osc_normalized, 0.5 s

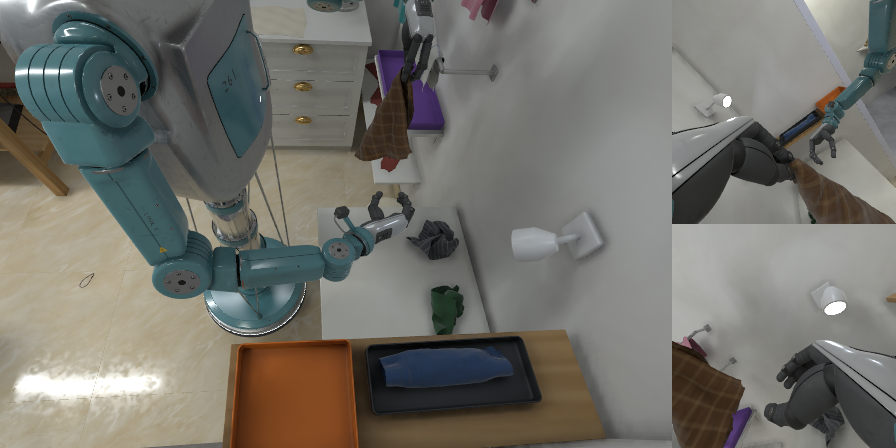R 452 -43 417, -4 97 -24, 100 5 5, 34, tips 15 22 124, 21 72 126, 4 71 125. L 433 141 611, 3 -33 -94, -35 88 -32, 0, tips 13 -42 125, 23 -49 125, 5 -51 125. Base. Camera 357 -536 1079, -2 51 -86, 98 17 8

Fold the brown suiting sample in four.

[0.000, 0.000, 0.000, 0.000, 0.000, 0.000, 0.27, 0.000, 0.000, 0.000, 0.000, 0.000, 0.000, 0.000, 0.000, 0.000, -0.036, 0.001, -0.003, 0.041, -0.065, -0.483, 1.00, 0.000, 0.000, 0.000, 0.000, 0.000, 0.000, 0.000, 0.000, 0.000, 0.000, 0.000, 0.000]
